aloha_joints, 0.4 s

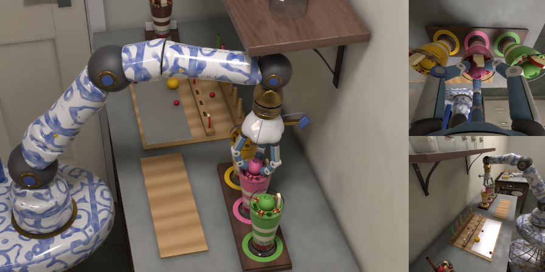R joints 10 31 -8 64 3 91 104, 549 -133 1017, -8 0 -100, -52 -85 4, 30, tips 0 -22 147, 20 11 146, -21 12 146. Torso joints 423. Base. Camera 207 -1151 2053, 16 73 -67, 98 -21 0
[0.177, 0.537, -0.139, 1.110, 0.050, 1.581, 1.817, 0.21, 0.000, -0.022, 0.147, 0.020, 0.011, 0.146, -0.021, 0.012, 0.146, 0.423, 0.000, 0.000, 0.000]

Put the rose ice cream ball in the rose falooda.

[0.176, 0.538, -0.139, 1.114, 0.050, 1.577, 1.817, 0.24, 0.000, -0.024, 0.147, 0.021, 0.012, 0.146, -0.022, 0.013, 0.146, 0.423, 0.000, 0.000, 0.000]
